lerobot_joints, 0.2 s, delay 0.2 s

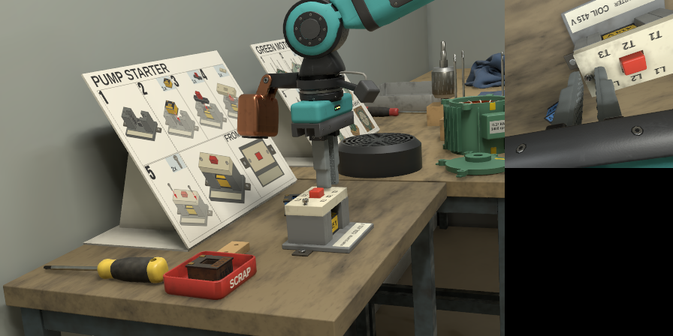R joints 4 5 106 0 68 16, 690 -45 839, 0 -1 -100, 35 94 -1, 14. Camera 544 1021 1090, 23 -95 -21, -97 -22 -9
{"j1.pos": 4.0, "j2.pos": 5.5, "j3.pos": 106.3, "j4.pos": -0.3, "j5.pos": 68.1, "j6.pos": 16.5, "grip.pos": 13}

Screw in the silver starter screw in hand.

{"j1.pos": 4.1, "j2.pos": 5.4, "j3.pos": 106.4, "j4.pos": -0.1, "j5.pos": 67.9, "j6.pos": -40.8, "grip.pos": 13}
